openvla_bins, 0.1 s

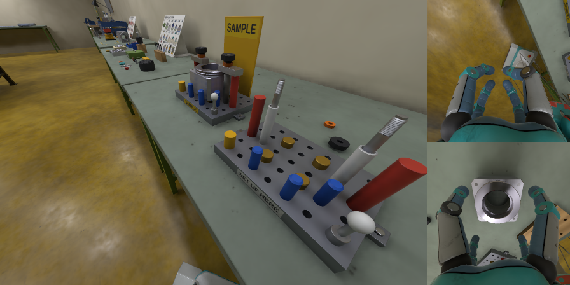R 507 81 44, 0 75 66, -93 25 -29, 122, tips 0 -68 123, 68 0 124, 0 67 123, -67 0 123. L -349 -241 158, 0 75 66, 72 -46 52, 24, tips 0 19 123, 19 0 123, 0 -19 123, -19 0 124. Base. Camera 1032, 0 -75 -66

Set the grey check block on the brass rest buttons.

129 129 128 128 128 128 247 128 128 128 128 128 128 128 128 128 128 128 128 128 128 128 128 128 128 50 128 128 128 128 128 128 128 128 128 128 128 128 128 128 128
